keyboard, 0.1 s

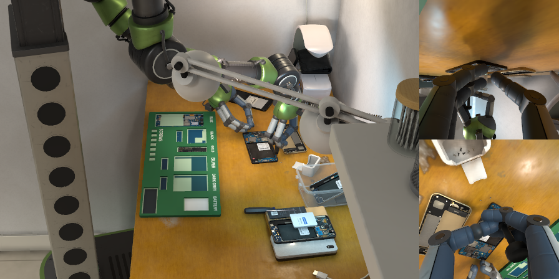R 193 1009 1378, -13 98 -12, -67 -18 -72, 0, tips 0 4 125, 12 -1 128, -12 4 128. L 110 1027 1499, 65 57 -51, 65 -7 75, 4, tips 0 11 146, 12 -10 147, -12 -10 147. Base. Camera 1054, 0 58 81, 100 0 0

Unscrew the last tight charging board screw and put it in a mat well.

R> a3 w1 q12 L> index 0 -1 -1
